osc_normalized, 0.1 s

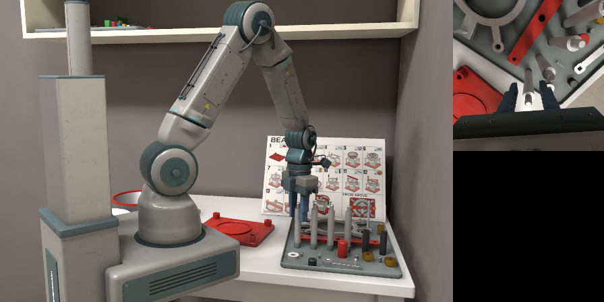R 460 -19 101, 0 0 -100, -14 -99 0, 38. Base. Camera -402 -861 495, 58 80 -17, 81 -59 0

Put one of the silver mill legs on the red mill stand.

[0.000, 0.000, 0.000, 0.000, 0.000, 0.000, 1.00, 0.000, 0.000, 0.000]
